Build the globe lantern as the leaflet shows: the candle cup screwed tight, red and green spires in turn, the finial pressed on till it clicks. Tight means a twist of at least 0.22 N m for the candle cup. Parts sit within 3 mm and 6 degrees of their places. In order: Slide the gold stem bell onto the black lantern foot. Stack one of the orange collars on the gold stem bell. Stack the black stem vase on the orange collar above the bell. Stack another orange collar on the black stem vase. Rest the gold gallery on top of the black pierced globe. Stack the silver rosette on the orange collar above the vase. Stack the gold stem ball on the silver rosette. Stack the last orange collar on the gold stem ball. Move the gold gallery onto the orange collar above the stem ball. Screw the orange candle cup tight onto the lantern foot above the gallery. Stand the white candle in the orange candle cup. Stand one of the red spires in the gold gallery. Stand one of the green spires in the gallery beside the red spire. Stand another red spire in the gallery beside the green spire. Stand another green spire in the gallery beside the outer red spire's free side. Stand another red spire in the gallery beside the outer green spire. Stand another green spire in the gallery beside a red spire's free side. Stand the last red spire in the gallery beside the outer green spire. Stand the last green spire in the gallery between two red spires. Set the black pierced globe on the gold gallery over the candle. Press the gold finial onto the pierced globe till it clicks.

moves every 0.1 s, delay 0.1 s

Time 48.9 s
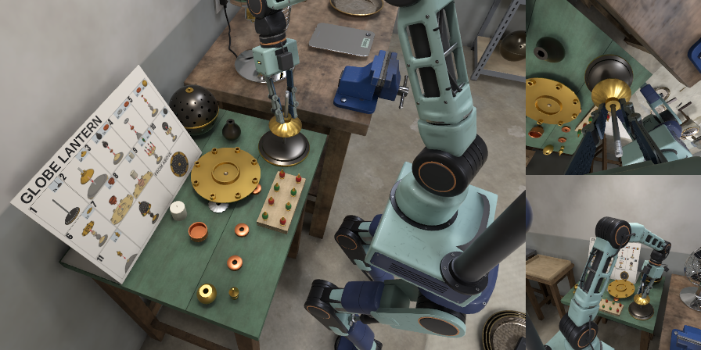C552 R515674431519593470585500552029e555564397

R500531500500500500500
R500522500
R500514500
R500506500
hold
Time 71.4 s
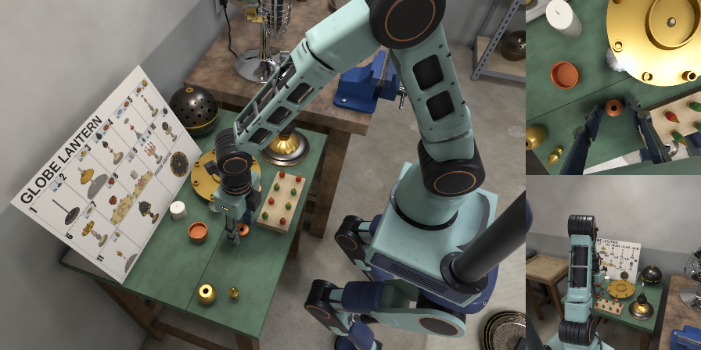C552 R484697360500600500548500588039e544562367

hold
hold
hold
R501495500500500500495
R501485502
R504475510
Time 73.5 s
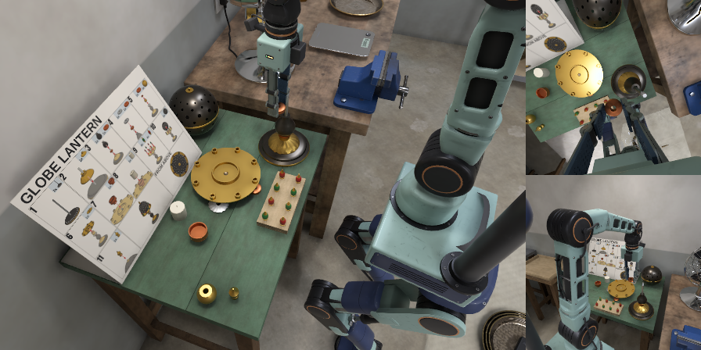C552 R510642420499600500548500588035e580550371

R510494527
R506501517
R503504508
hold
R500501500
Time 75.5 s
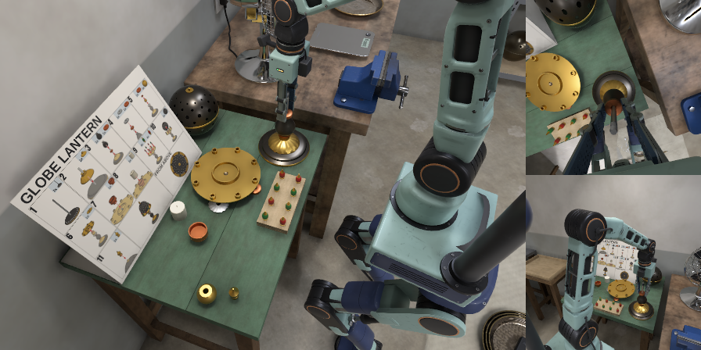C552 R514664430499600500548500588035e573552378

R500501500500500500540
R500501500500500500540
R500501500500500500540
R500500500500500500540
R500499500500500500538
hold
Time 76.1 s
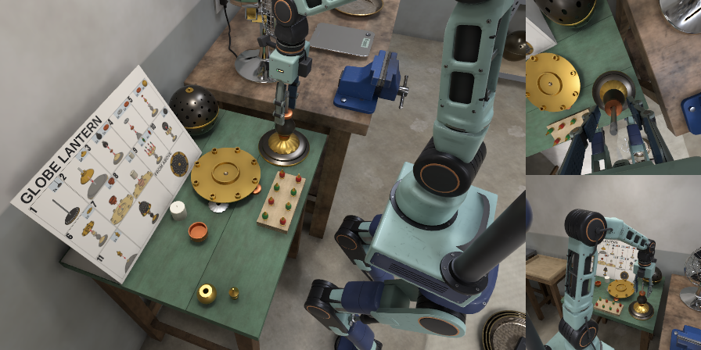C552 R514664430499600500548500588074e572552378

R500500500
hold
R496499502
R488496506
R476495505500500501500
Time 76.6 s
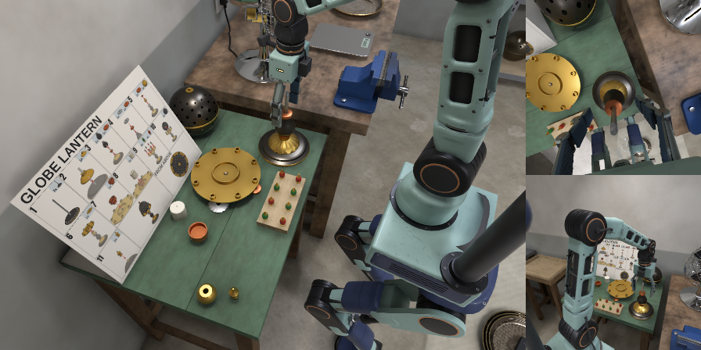C552 R512663432499600500548500588091e571553379

R464498499501500502500
R460505487502500503500
R463513474502500504500
R468517466503500505500
R470519463503500506500
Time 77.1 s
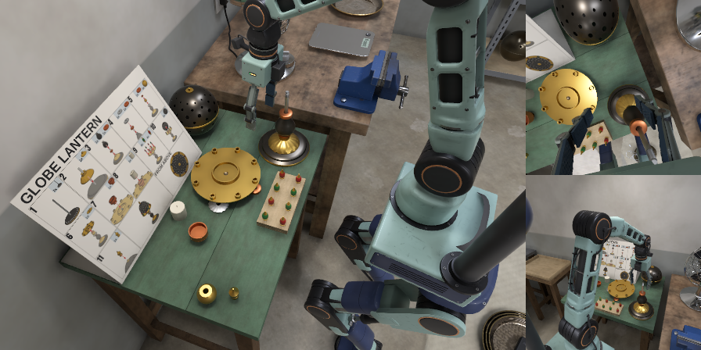C552 R494666425495600503548500588091e563555380

R472519463503500506500
R472519463503500505500
R474517466502500504500
R479514472501500504500
R484511479501500503500
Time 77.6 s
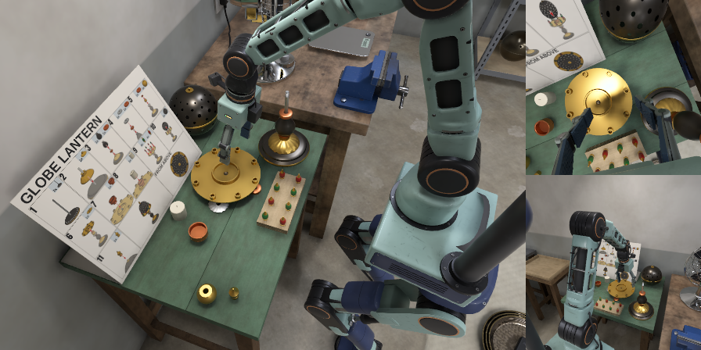C552 R477677404485599509548499588091e556557375

R489507485
R493504492
R498501497
hold
R500500500
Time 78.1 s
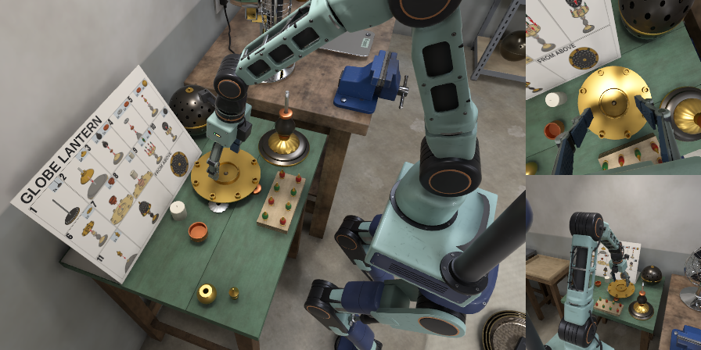C552 R474679400484598509548499588091e553558374

hold
R500503500
R500509500
R500515500
R500518500
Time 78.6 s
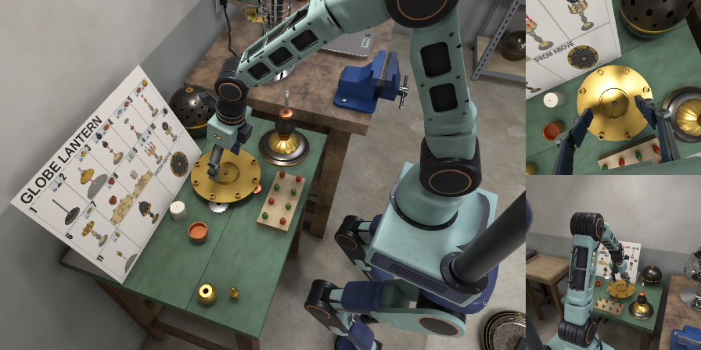C552 R474683400484598509548500588091e551559375

R500515500
R500511501
R500507500
R500503500
hold
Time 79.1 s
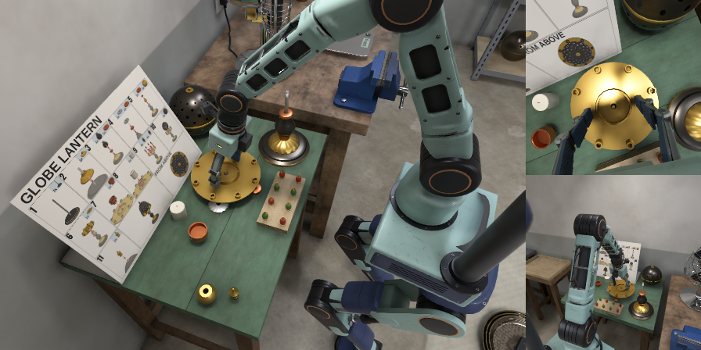C552 R474688400484598509548500588091e548561376

hold
R500500500500500500476
hold
hold
hold
hold
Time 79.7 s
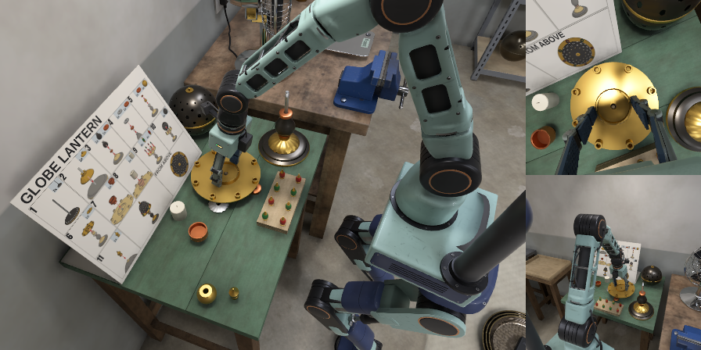C552 R474688400484598509548500588076e548561376

hold
R500495500
R500486500
R499473505
R500463514
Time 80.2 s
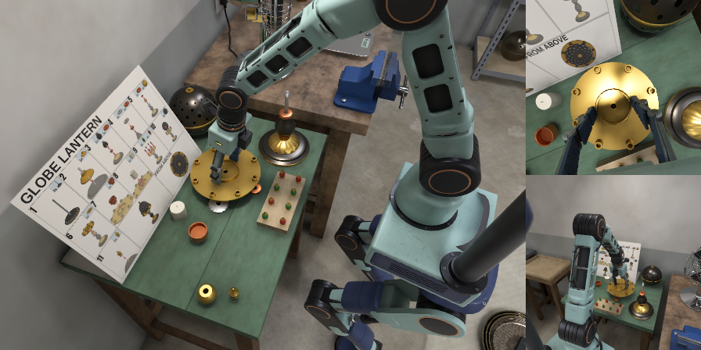C552 R474681401485598509548500588075e551559375

R500459524
R500459532
R496462536
R492464537
R487466538
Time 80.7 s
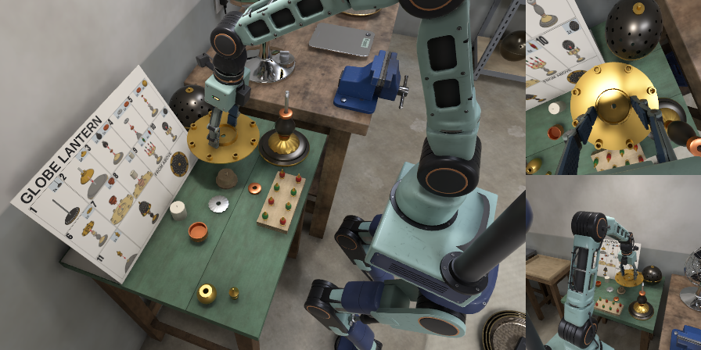C552 R473661418485598509548500588075e557557378

R482470538
R477472538
R474473538
R473475538
R470477538
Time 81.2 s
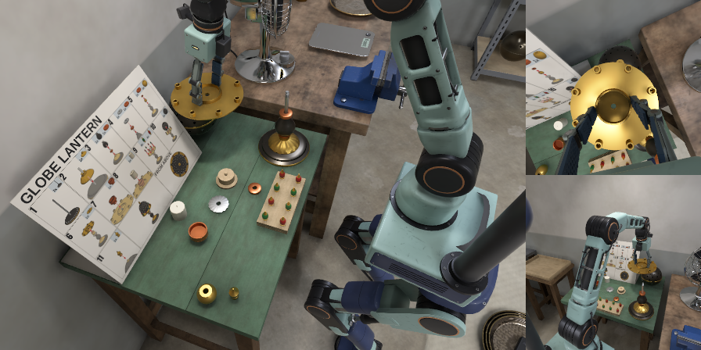C552 R459645441486599508548500588075e546565389

R470487537
R471501535
R477514528
R487524516
R495524505
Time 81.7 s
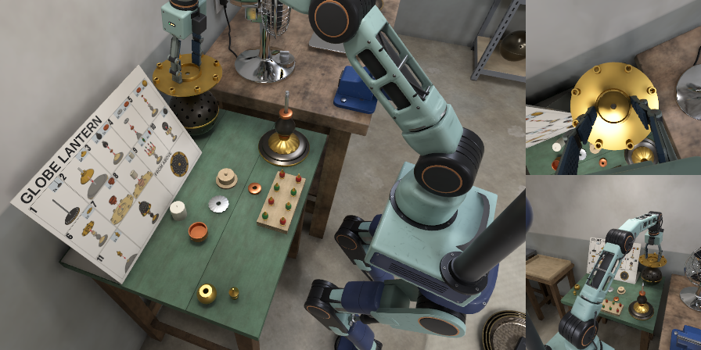C552 R448650455486599508548500588075e532582401

R499517500
R500509499
hold
hold
hold
hold
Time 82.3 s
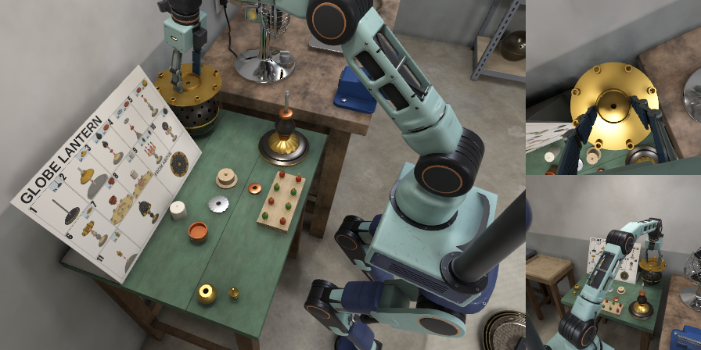C552 R448656455485598509548499588075e532582400

R501504499
R501509499
R500511500500500501500
R500508500
R501504500
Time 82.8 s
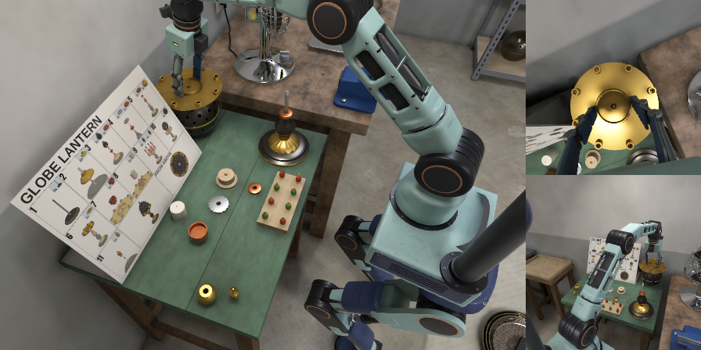C552 R448661455484598509548500588075e533581401

R500499500501500500500
R500499500
hold
R501500500500500500514
R501500500500500500512
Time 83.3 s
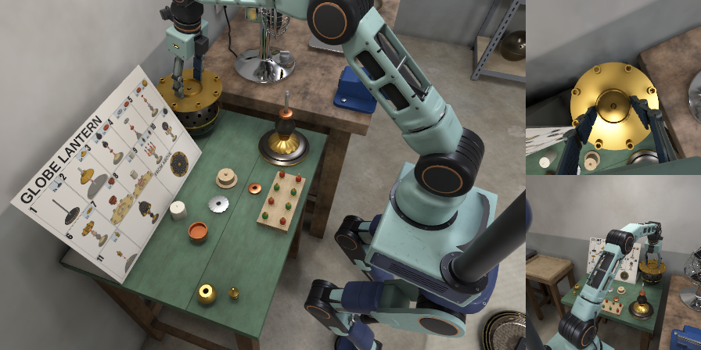C552 R448661455484598510548499588081e532581400

hold
hold
R501500499
R507496496
R514490491
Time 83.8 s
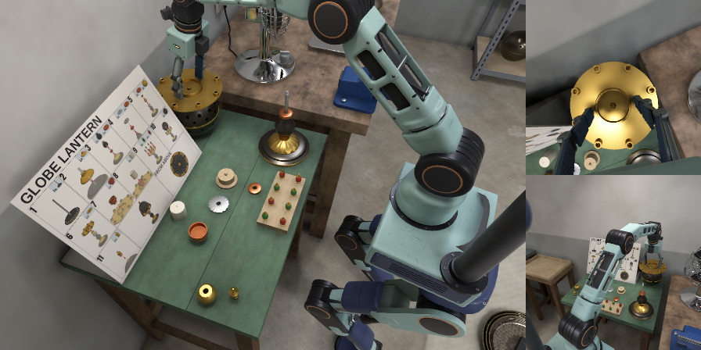C552 R449660455484598510548499588088e534580399

R524484484499502500500
R530483476499504499500
R530490467498506498500
R526500459497508497500
R519511455497509496500
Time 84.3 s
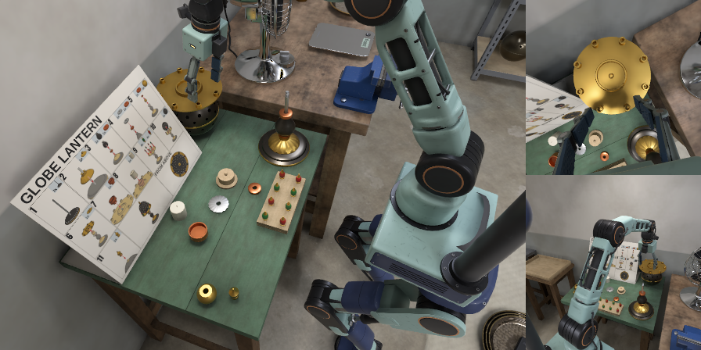C552 R465655437487599509557501582088e547565388

R512518455497510497500
R507524454497511496500
R505524456497511496500
R503526456497511497500
R504526457497510497500
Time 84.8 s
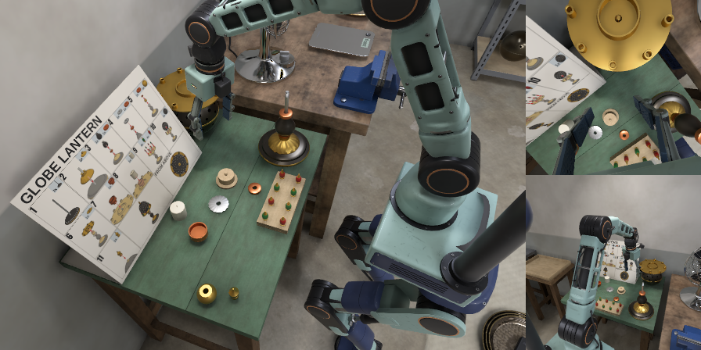C552 R467667414493600506572501570088e547562379

R503526456496510497500
R503527455496510497500
R503525457497509498500
R503524458498508498500
R503521464498506498500
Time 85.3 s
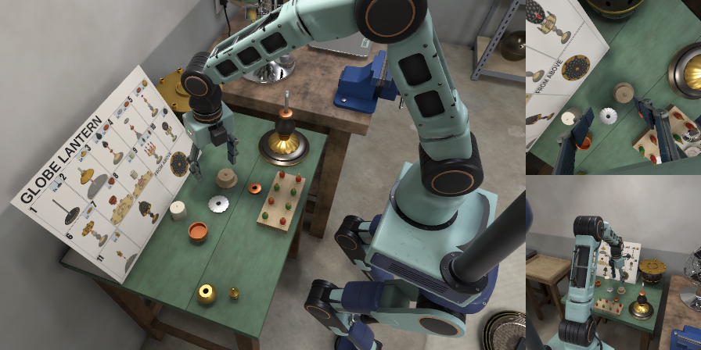C552 R469681390498600502583500556088e542564372

R502518471498504499500
R502512479
R501507487499501500500
R501503494
hold
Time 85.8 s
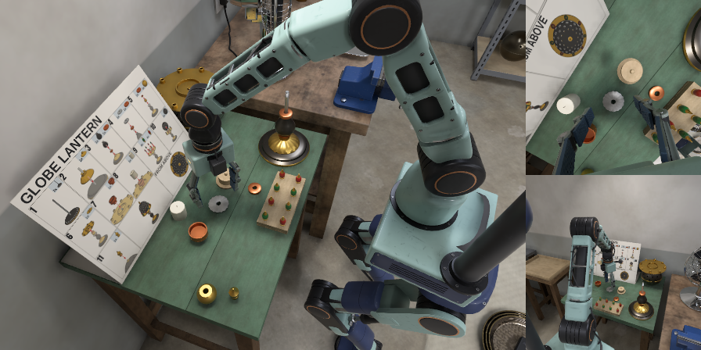C552 R469687380500600500586500552088e540565369

R500500500500500500500
hold
R500501500500500500481
R500506500
R500512500
R499516500
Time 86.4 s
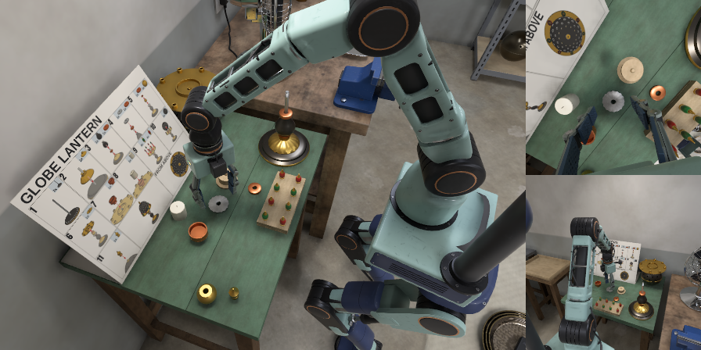C552 R469690380500600500586500552069e538566369

R500517500
R500514500
R500509500
R499504500
R500501500
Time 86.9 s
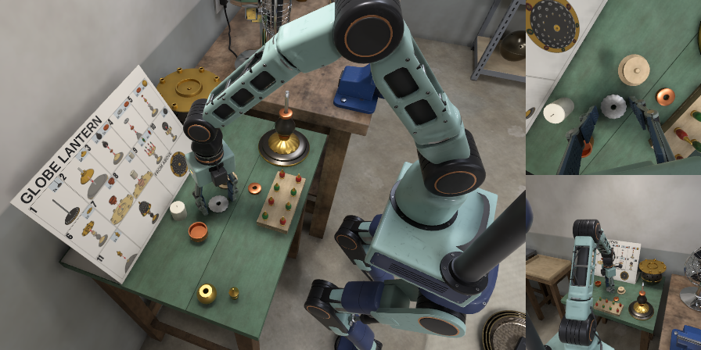C552 R469697380500600500586500552069e535569369

hold
hold
R500500500501500500478
hold
hold
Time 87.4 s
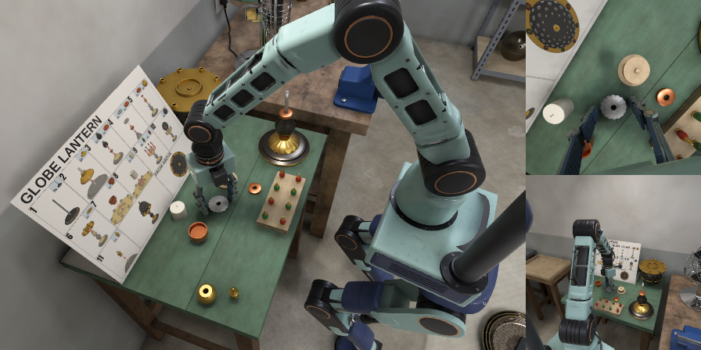C552 R469696380499600501586500552053e535568369

hold
hold
hold
R500498500
R500491501499500500500
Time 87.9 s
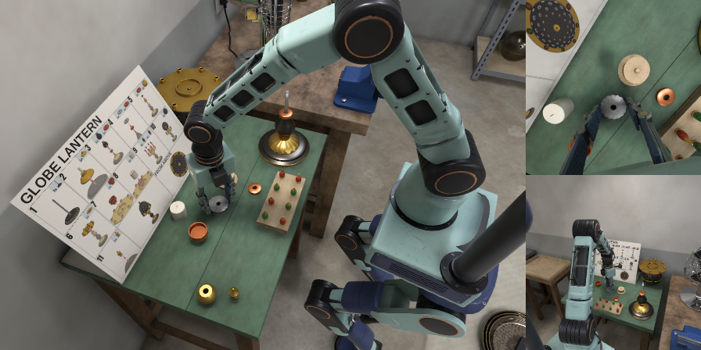C552 R469696380500600501586500552053e535568369

R502481503
R508470509
R515463516
R518459521
R519459522
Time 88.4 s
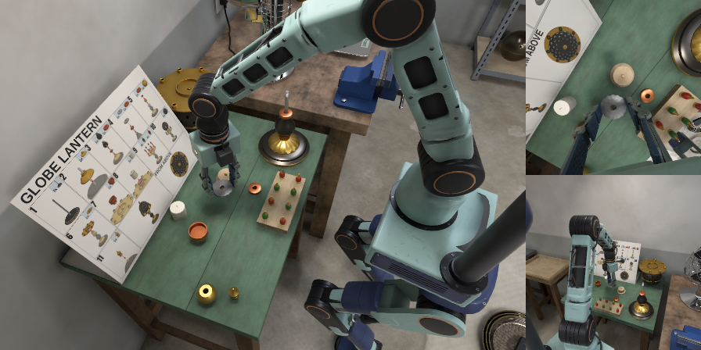C552 R475679386499600500586501552053e547560370

R520458523
R521459523
R521460524
R522463526
R524465529
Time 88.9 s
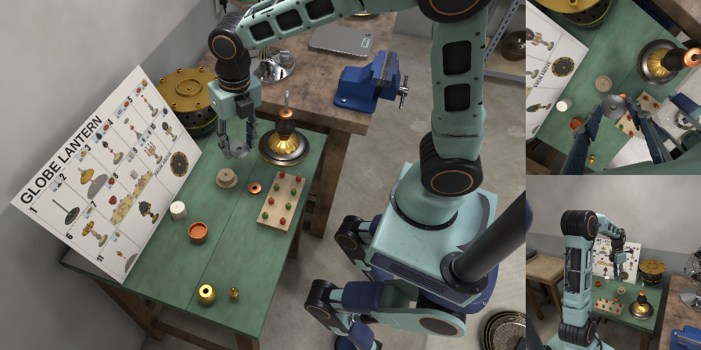C552 R487657399499600500586501552053e564553371

R526469530
R529474533
R530478535
R531483536
R530489535
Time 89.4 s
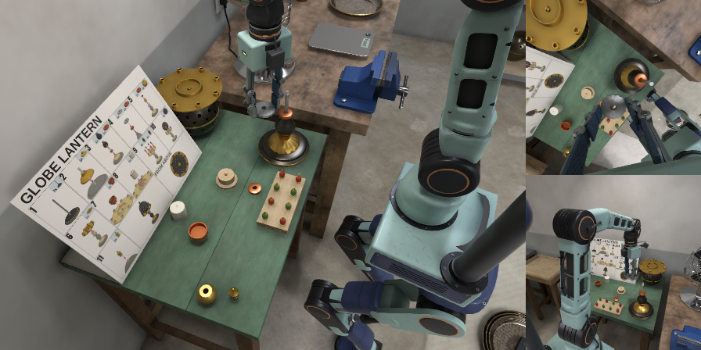C552 R503643417499600500586501552053e575551371

R528493532
R522496526
R515498518
R510499512
R505499505
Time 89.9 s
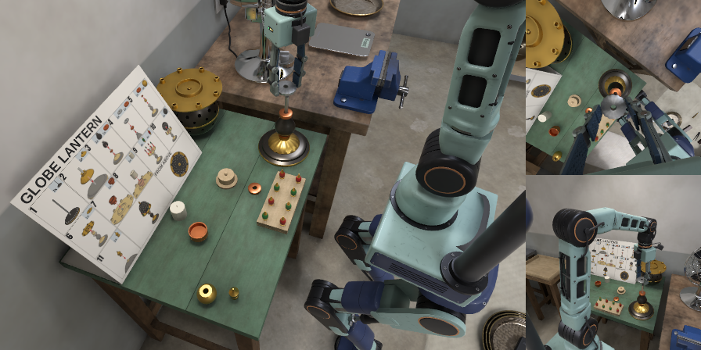C552 R515641430500600500586500552053e578550372

hold
R500500500
hold
R500501500
R500504500
R499509500
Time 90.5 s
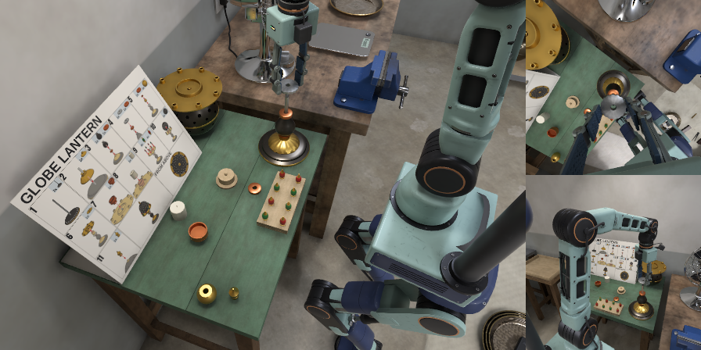C552 R515642430500600500586500552053e578550372

R499512500
R500513500
R500518500
R500526500
R500529500
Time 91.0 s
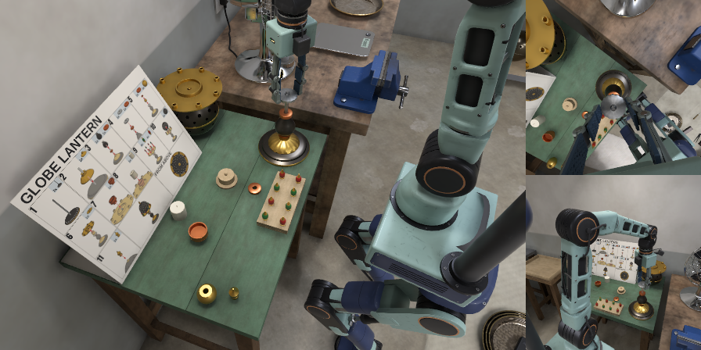C552 R515653430500600500586500552053e575551374

R500526500
R500520500
R500513500
hold
R500501500
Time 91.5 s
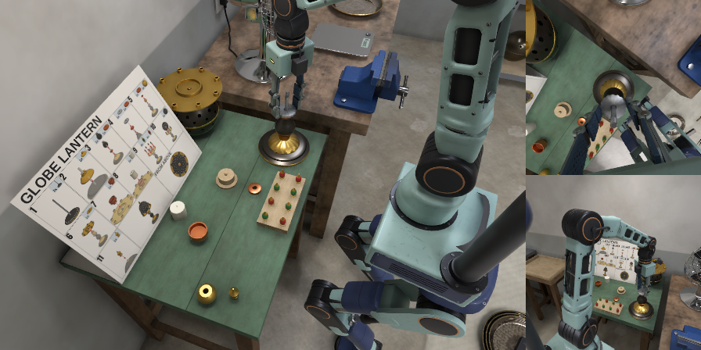C552 R515661430500600500586500552053e572552376

hold
hold
R500501500500500500515
R500501500500500500512
hold
hold
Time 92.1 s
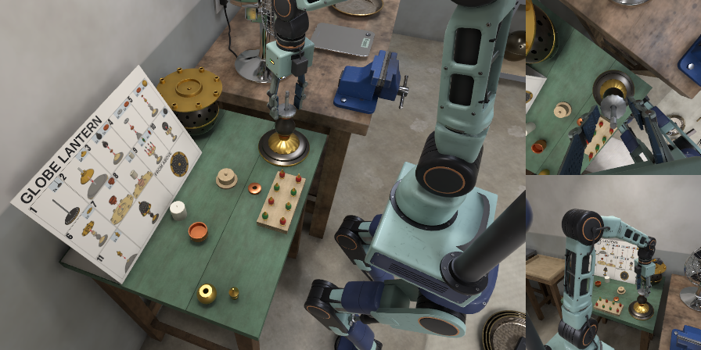C552 R515661430500600500586500552065e572552376

R502498496
R507495488
R509494476
R507495464500499500500
R500499457
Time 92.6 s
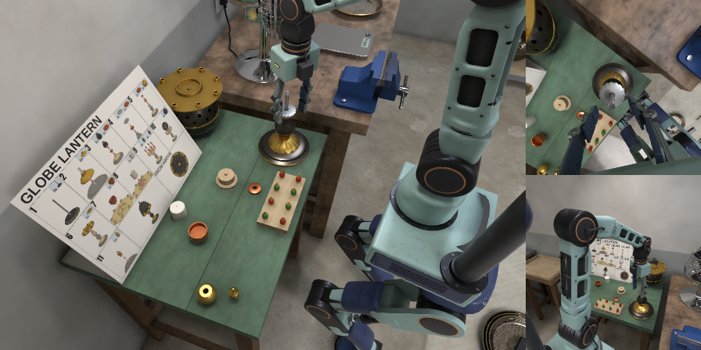C552 R517659418499600501585500552065e580550370

R490505454500499500500
R482510454499498500500
R479511456499498499500
R478512456499498499500
R477512456499497500500
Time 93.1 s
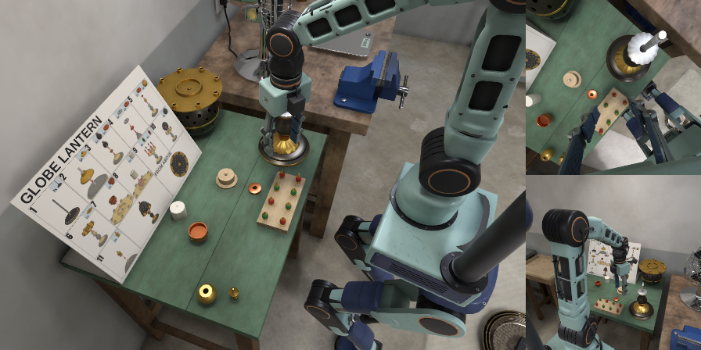C552 R507664393500600501583499555065e579550367

R477512456499497501500
R477512456500498501500
R476512455500498501500
R477512456499497501500
R477512456499497500500
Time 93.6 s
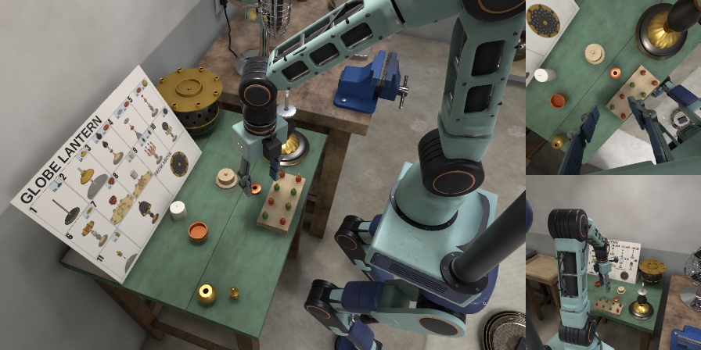C552 R493671368500600501580500560065e568552365

R477512456499497500500
R477512456499497501500
R477512456
R477511457500498501500
R477512456500497501500
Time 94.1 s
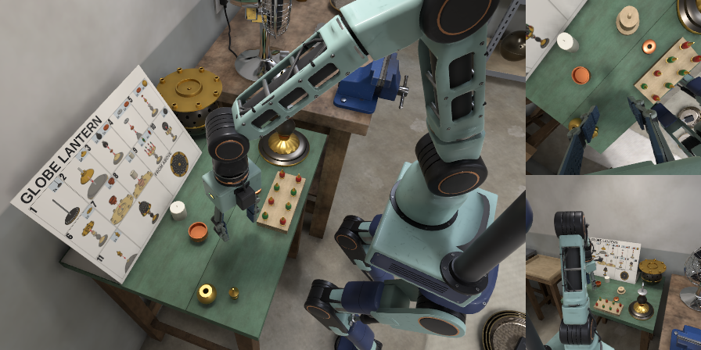C552 R480678344500600501577500563065e553557360

R477512456
R477512458499498500500
R480510461
R483509466499499501500
R487506476
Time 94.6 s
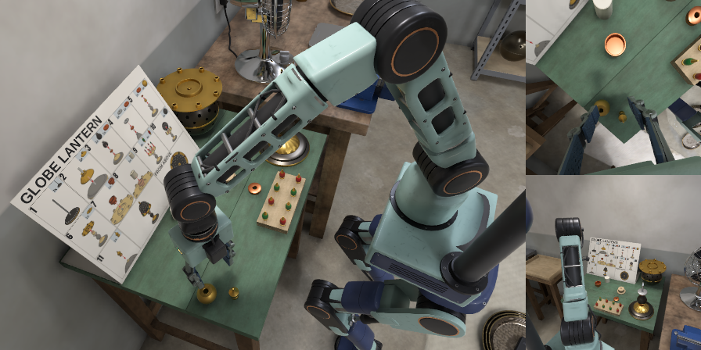C552 R469684323500600500576500565065e539566351

R491504483
R495503490
hold
hold
hold
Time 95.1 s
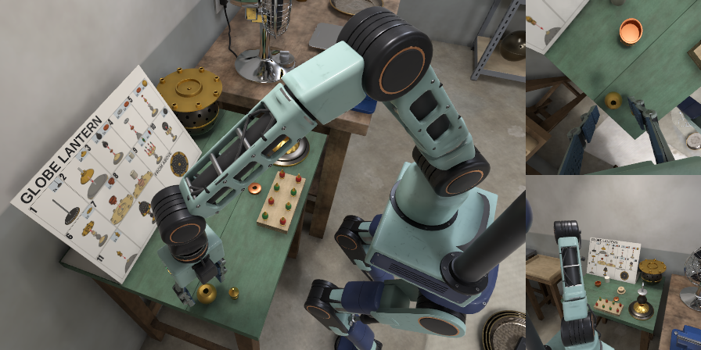C552 R467685319499600500576500565065e536569349

hold
R499507500500499500495
R499514500
R499518501
R500519501
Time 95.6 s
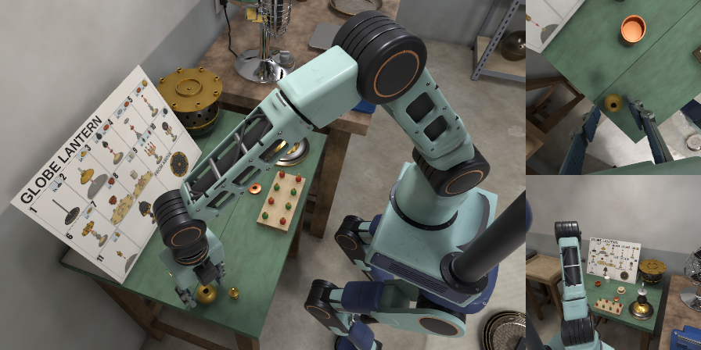C552 R466691320499600500575500566060e534571348

R500516500
R500510500
R500505500
hold
hold
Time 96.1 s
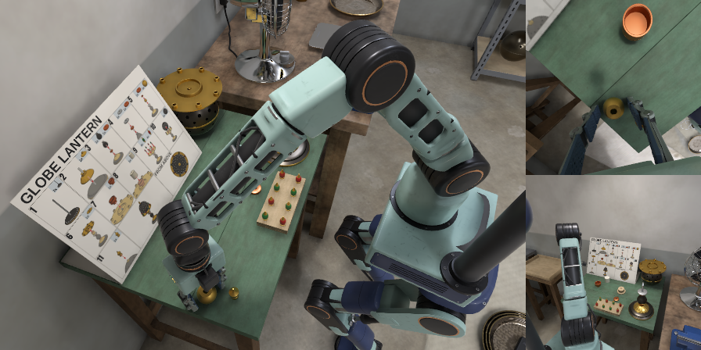C552 R466695320499600500575501566060e532573348

hold
R500500500500500500477
hold
hold
hold
hold
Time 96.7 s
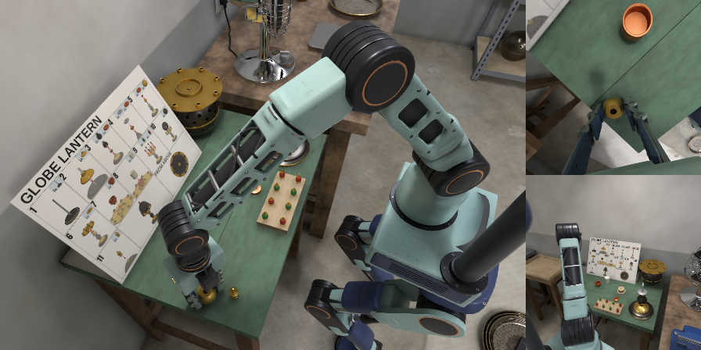C552 R466695320499600500575500566042e532573348

hold
R501494501
R501485503
R505477512
R511473527
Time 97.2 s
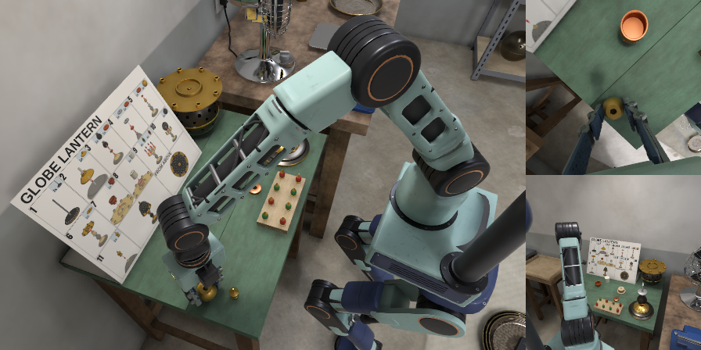C552 R467689322499600500575501566042e535569350

R516473538
R517473542
R518472543
R519472543
R518473543
